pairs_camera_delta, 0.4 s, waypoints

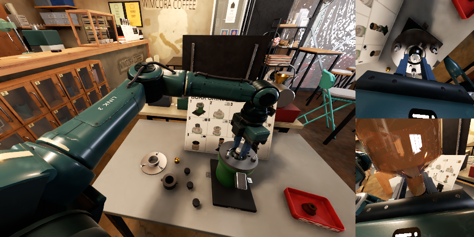R 479 89 257, -78 -36 51, 63 -45 64, 42. L 220 107 451, 0 82 57, 20 56 -81, 31. Base. Head 29 35. Camera 532, 0 -82 -57

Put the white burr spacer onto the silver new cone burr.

R: position x=+0 y=+0 z=+0 rotation rx=+0.1 ry=+0.0 rz=+0.0 grip=-10 | L: position x=+0 y=-15 z=-10 | base forward=+0 left=+0 turn_left=+0.0 | head pan=-0.1 tilt=-0.1
